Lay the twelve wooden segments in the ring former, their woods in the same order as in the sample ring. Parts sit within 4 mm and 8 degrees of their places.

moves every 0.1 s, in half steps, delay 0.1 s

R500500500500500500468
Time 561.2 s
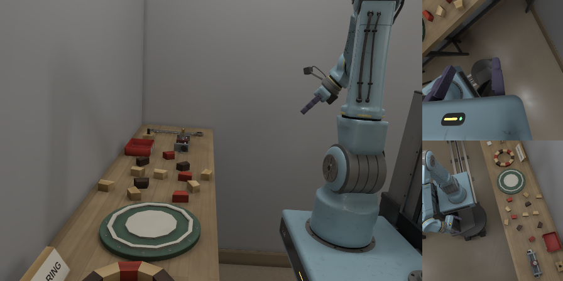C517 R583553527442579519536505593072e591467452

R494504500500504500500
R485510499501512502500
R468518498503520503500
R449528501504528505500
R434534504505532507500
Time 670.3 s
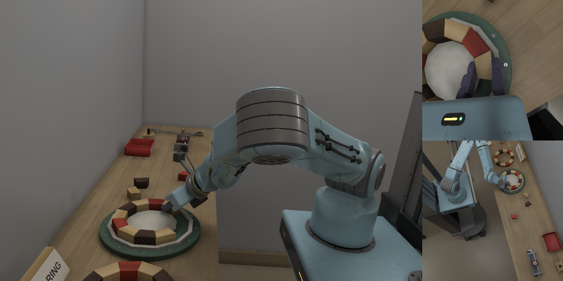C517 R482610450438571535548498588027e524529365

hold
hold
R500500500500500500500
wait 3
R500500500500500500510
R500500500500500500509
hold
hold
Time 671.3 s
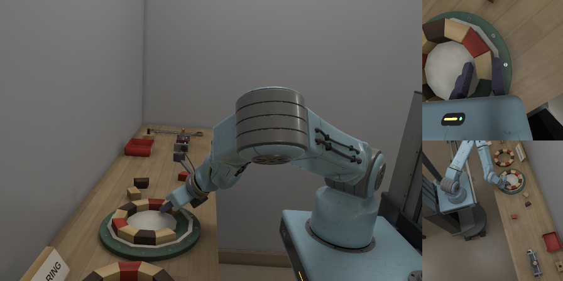C517 R482610450438571535548499588036e524529365

R501496502
R501484504502502499500
R501468504501500497500
R498452505499496498500
R491452516500490500504
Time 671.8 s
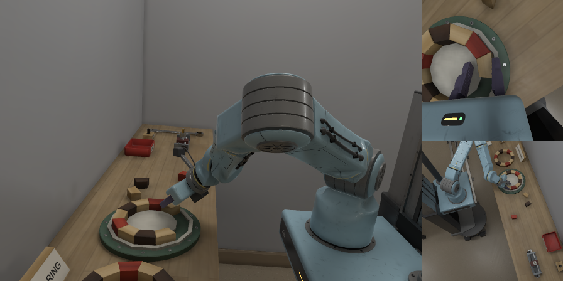C517 R482605451439571535548498588036e526525366

R479468532500482500500
R469486545501476502500
R465496552502474506500
R465498557501474508500
R461498560500474506500
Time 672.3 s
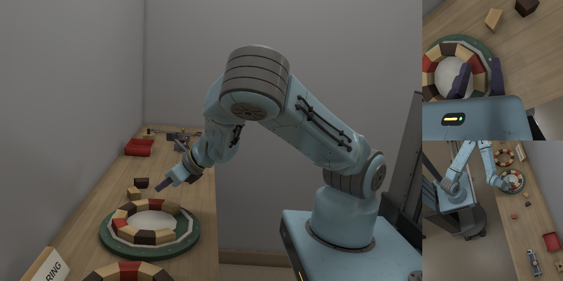C517 R475599461432569523530498595040e518517381

R461498560501472502500
R466500556499472496500
R465500559499474492500
R467502558499474485500e476498582
R468504555499474479500e480502577
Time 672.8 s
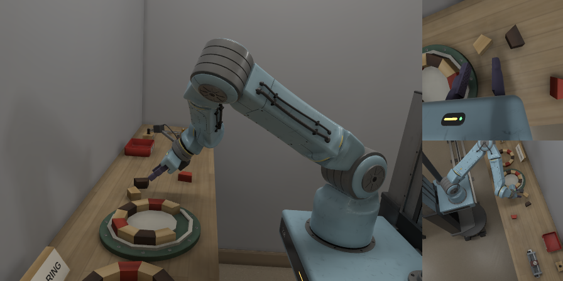C517 R465599477430571505505498600040e506515406

R470506559500474475500e481508579
R471506557502474476500e482514570
R476510546504476480500
R481514536503480484500
R489516523501486491500
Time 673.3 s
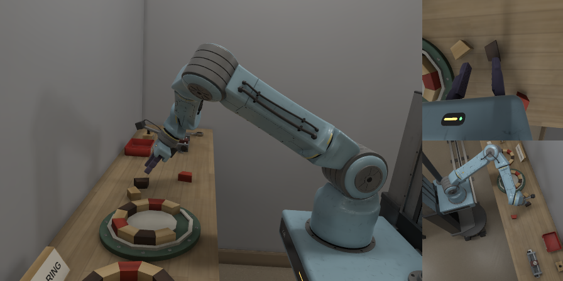C517 R457602491447584491480498598040e501518425

R496516512501492496500
R499514503
R498512501
R500508500
R500504500
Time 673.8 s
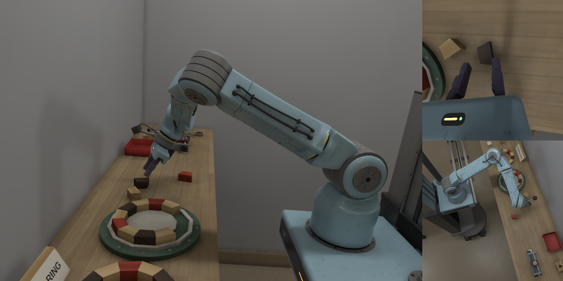C517 R456606494451586488475499597040e499522430

hold
hold
R496510499
R493520498
R489526498
R488528496
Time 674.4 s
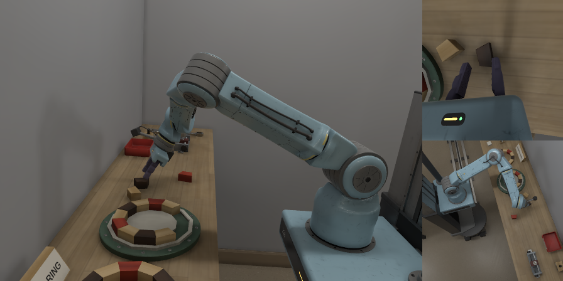C517 R455608494450586488475499597040e498524431

R490528495
R492522496
R497514497
hold
R499502498
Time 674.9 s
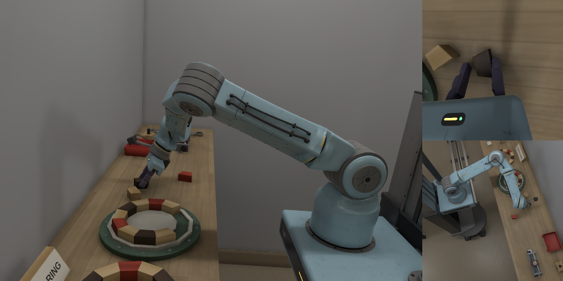C517 R453615493450586488475499597040e496528431

R500500500500500500478
hold
hold
hold
hold
